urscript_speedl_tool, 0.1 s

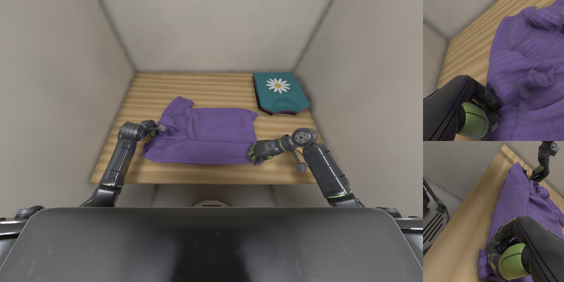R 215 608 249, 0 100 0, -100 0 9, 0, tips 17 50 117, 21 59 123, 4 65 123, -13 66 122, -28 67 109. L -296 631 401, 0 100 1, 17 1 -99, 1, tips 16 -43 121, 21 -57 124, 4 -59 124, -13 -57 121, -28 -59 109. Base. Head 0 60. Camera 646, 0 87 50, 100 0 0

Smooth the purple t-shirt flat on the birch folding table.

speedl(in_tool([0.000, 0.000, 0.000, 0.00, 0.00, 0.00]), a=5) # right
rq_move(253) # right
set_thumb([-0.008, -0.039, 0.015]) # right
set_index([0.001, 0.019, 0.011]) # right
set_middle([0.000, 0.002, 0.010]) # right
set_ring([0.000, -0.010, 0.000]) # right
set_little([0.000, 0.000, 0.000]) # right
speedl(in_tool([0.000, 0.000, 0.000, 0.00, 0.00, 0.00]), a=5) # left
rq_move(255) # left
set_thumb([0.015, -0.075, -0.060]) # left
set_index([-0.003, 0.048, -0.029]) # left
set_middle([0.005, 0.027, -0.011]) # left
set_ring([0.000, 0.000, 0.000]) # left
set_little([-0.001, 0.014, 0.000]) # left
set_base([0.000, 0.000, 0.00])
set_head([0.00, 0.00])
